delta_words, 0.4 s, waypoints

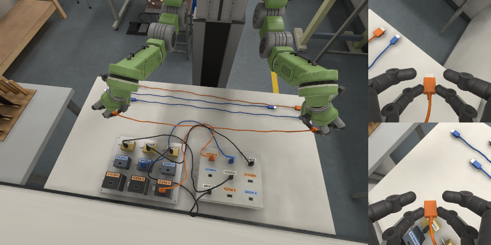R -294 572 363, -49 86 16, 69 28 67, 35, tips 18 -26 131, 18 26 131, -18 17 147, -18 -15 146. L 465 569 281, 54 84 -5, 41 -31 -86, 36, tips 18 26 130, 18 -26 131, -18 -16 146, -18 16 147. Base. Camera 1580, -2 89 46, 100 3 0

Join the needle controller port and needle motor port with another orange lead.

R right 14 up 37 near 62 tipnear 12 cw 10 tipright 7 open 1t500500500i500501500m500480492r500521490 L left 35 up 38 near 42 tipnear 9 ccw 10 tipleft 11 close 1t500500500i500500500m500525488r500476488 B500500500
